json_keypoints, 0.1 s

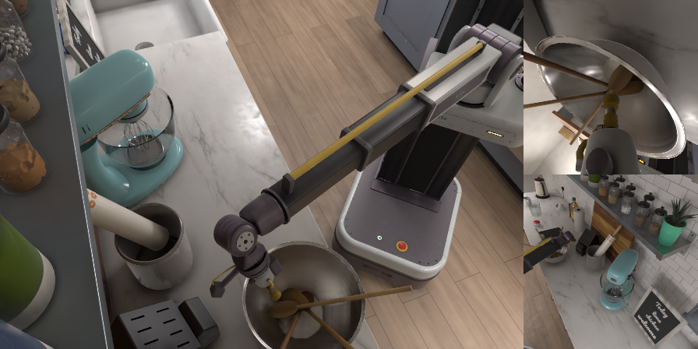R 868 -273 113, 13 51 -85, -37 -77 -52, 40. Camera 1151 -175 1012, -51 -24 -83, -41 91 0
{"arm": {"points": [852.9, -334.4, 214.9, 879.2, -249.9, 128.5, 856.9, -296.0, 97.4]}}

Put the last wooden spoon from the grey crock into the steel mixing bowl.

{"arm": {"points": [851.4, -354.5, 262.9, 882.5, -271.7, 176.5, 860.3, -317.8, 145.1]}}
